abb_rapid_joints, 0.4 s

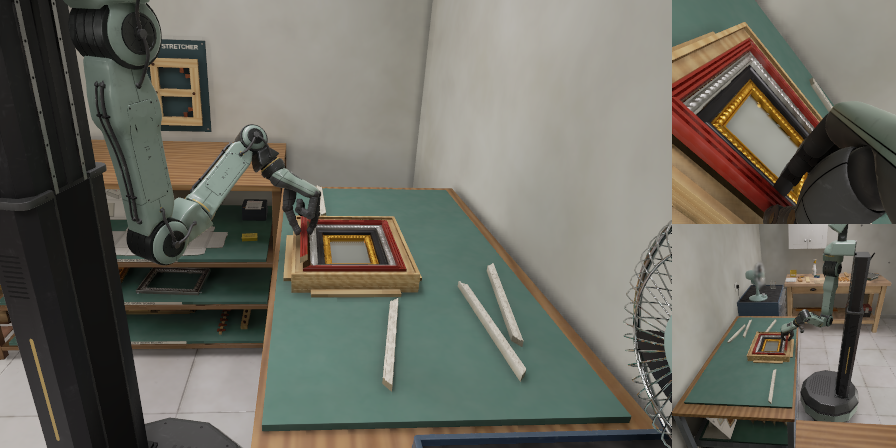R joints -66 -1 124 -43 -104 35, 358 292 101, 10 -25 -96, 99 16 6, 3, tips 19 40 148, 21 71 150, 8 54 76, -13 51 67. Torso joints 701. Base. Camera 570 -830 614, -10 91 -40, 99 13 4
MoveAbsJ [-66.1,-1.0,123.6,-42.5,-104.1,34.5], vmax, fine, tool0;
g_MoveTo 3.2;
Set_thumb [19.1,40.3,148.3];
Set_index [21.2,71.4,150.0];
Set_middle [8.3,54.0,76.1];
Set_ring [-13.4,51.3,67.3];
Set_torso [701.5];
Set_base [0.0,0.0,0.0];

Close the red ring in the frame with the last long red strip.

MoveAbsJ [-65.4,-0.8,123.3,-41.3,-104.3,33.9], vmax, fine, tool0;
g_MoveTo 0.0;
Set_thumb [23.1,58.3,142.3];
Set_index [24.5,55.0,144.3];
Set_middle [8.3,53.1,76.6];
Set_ring [-13.3,50.9,67.5];
Set_base [-0.2,0.0,0.0];
